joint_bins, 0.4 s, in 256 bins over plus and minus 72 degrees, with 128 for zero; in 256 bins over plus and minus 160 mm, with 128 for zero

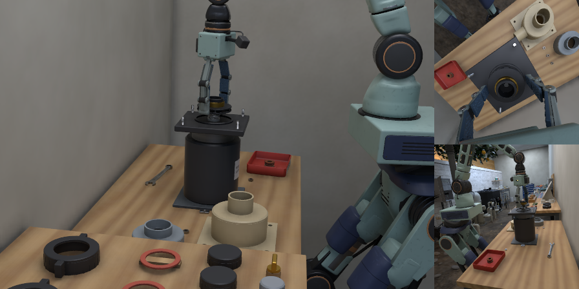R joints 12 18 5 112 -2 49 -158, 460 -57 256, 0 0 -100, 47 88 0, 97. Torso joints 353. Camera 507 1360 571, -4 -96 -28, -100 3 4

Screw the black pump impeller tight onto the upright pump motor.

128 128 128 128 128 128 128 90 128
